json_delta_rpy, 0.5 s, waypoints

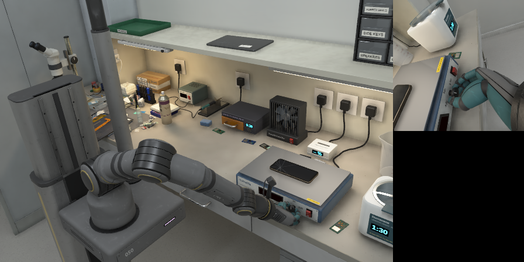R 430 395 29, -24 89 -38, 84 -1 -54, 16, tips 13 24 104, 20 52 104, 5 53 105. Camera 872 -408 810, -63 61 -47, 73 68 -9

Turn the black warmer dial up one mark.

{"arm": {"position": {"x": 1.4, "y": -1.5, "z": 0.0}, "rotation": {"roll": 0.1, "pitch": -0.1, "yaw": 0.0}, "grip": 0.28, "thumb": {"thumb_x": -0.4, "thumb_y": -3.9, "thumb_z": 0.4}, "index": {"index_x": -0.1, "index_y": 3.1, "index_z": 0.5}, "middle": {"middle_x": -0.1, "middle_y": 4.0, "middle_z": 0.3}}}
